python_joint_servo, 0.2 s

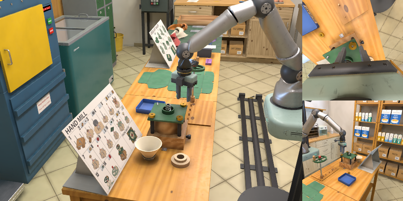R joints -27 29 -9 99 6 53 128, 533 175 193, 0 0 -100, -92 39 0, 42. Torso joints 576. Base. Camera 382 1473 851, 20 -87 -46, -98 -22 -2
arm.servo_j([-0.466, 0.499, -0.163, 1.724, 0.097, 0.928, 2.232])
arm.gripper.move(0.042)
torso.move(0.576)
base.move(0.000, 0.000, 0.000)

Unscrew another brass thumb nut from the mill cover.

arm.servo_j([-0.467, 0.515, -0.162, 1.735, 0.101, 0.900, 2.230])
